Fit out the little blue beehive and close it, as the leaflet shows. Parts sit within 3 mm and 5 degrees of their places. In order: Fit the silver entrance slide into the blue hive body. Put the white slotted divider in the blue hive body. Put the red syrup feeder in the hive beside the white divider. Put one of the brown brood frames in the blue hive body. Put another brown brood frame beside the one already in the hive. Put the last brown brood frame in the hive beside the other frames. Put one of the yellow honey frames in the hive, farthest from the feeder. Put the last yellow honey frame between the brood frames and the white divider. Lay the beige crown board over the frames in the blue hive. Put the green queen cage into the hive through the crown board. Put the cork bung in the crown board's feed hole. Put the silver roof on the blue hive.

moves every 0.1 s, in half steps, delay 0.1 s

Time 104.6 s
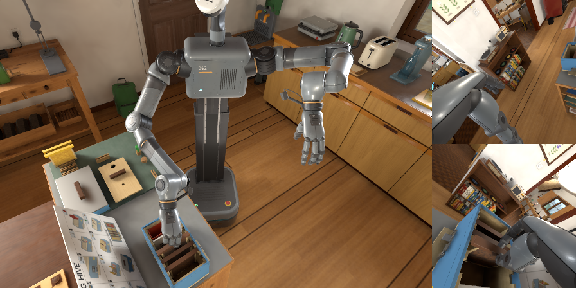C547 R463733344486596475530481407003t517533624i525559625m506545563r486543556e417689456 L576659398500600500490500599096t517513622i529394623m506393625r482393621e623621495

R501510502
R501510502
R500508503
R497504505
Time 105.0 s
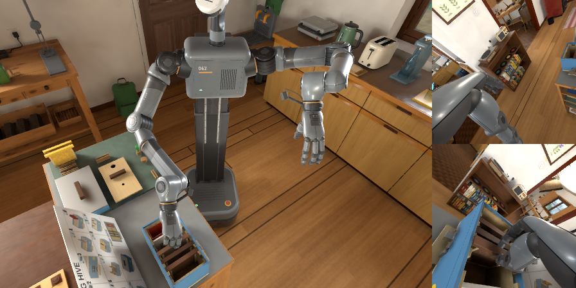C547 R463736344485596476531481407003t517533624i525559625m506545563r486543556e417689456 L576659398500600500490500599096t517513622i529394623m506393625r482393621e623621495

R495502504505500503500e497490492
R500504497516500510500e512476473
R503506495518500514500
R503510498
